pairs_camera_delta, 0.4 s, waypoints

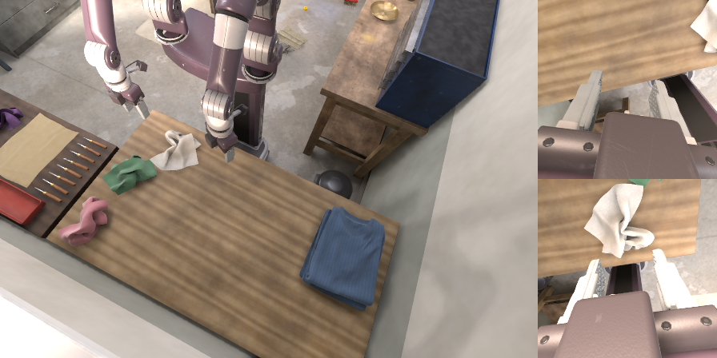R -461 -240 850, -9 40 91, -90 -42 10, 56. L -147 -91 787, -11 40 91, -62 -74 25, 56. Base. Camera 1884, 7 -36 -93

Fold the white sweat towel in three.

R: position x=-19 y=+40 z=+85 rotation rx=+2.6 ry=-9.5 rz=-24.1 grip=-22 | L: position x=-76 y=-10 z=+110 rotation rx=-0.1 ry=+3.3 rz=+6.8 grip=-21 | base forward=+0 left=+0 turn_left=+0.0
